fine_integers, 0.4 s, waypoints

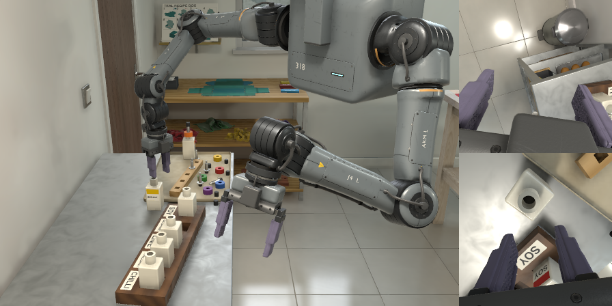R 331 -479 1003, -1 0 -100, -99 -17 1, 45. L 489 220 1142, 33 1 -94, 50 -85 17, 94. Camera 967 874 1640, -52 -77 -36, -82 57 -1
33066,-47894,100288,24015,-20236,-142,4455,48945,21977,114213,29025,8282,4985,9400

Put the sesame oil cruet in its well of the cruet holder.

33925,-51510,99240,23986,-20276,-80,4455,48967,21982,114233,29029,8282,4989,9400
